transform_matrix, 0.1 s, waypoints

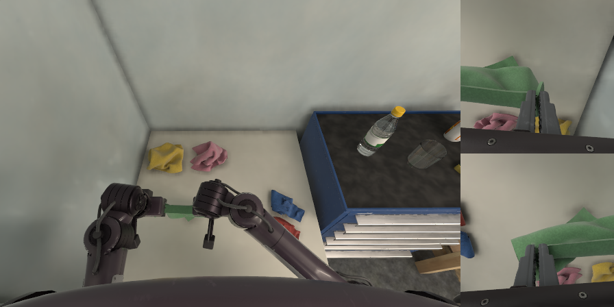R 364 41 1004, 24 0 -97, 1 100 0, 4. L 364 232 1004, 24 0 -97, 0 100 0, 4. Base. Head 0 54. Camera 125 2 1644, 58 0 -81, 0 -100 0
right matrix: -0.971 0.009 0.239 0.364 0.008 1.000 -0.004 0.041 -0.239 -0.002 -0.971 1.004; gripper: 0.004
left matrix: -0.971 -0.003 0.239 0.364 -0.003 1.000 -0.002 0.232 -0.239 -0.002 -0.971 1.004; gripper: 0.004
base: 0.000 0.000 0.000
head: 0.000 0.949

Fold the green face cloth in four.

right matrix: -0.944 0.008 0.329 0.414 0.007 1.000 -0.003 0.026 -0.329 -0.001 -0.944 1.040; gripper: 0.000
left matrix: -0.946 -0.002 0.324 0.413 -0.003 1.000 -0.001 0.217 -0.324 -0.002 -0.946 1.040; gripper: 0.000
base: 0.000 0.001 0.001
head: 0.007 0.948
